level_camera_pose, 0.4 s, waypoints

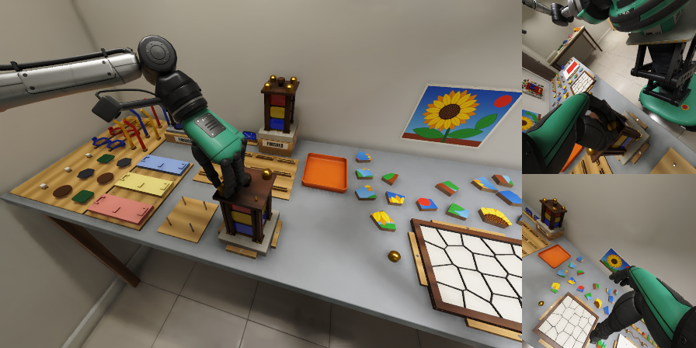R 410 42 188, 0 100 1, 16 -1 99, 96, tips 15 -12 123, 21 106 124, 4 106 125, -13 107 122, -28 104 102. L -79 283 274, 0 100 1, -83 0 56, 13, tips 15 -32 124, 23 -62 126, 6 -59 124, -10 -40 60, -21 -40 54. Base. Head 9 33. Camera 461, -2 68 73, 100 2 0
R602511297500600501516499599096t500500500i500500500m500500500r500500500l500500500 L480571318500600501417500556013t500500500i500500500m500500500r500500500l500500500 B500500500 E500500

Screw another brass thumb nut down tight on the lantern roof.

R603511297 L481571318500600500437500578000t502478491i498514495m500507497r500499497l500499498
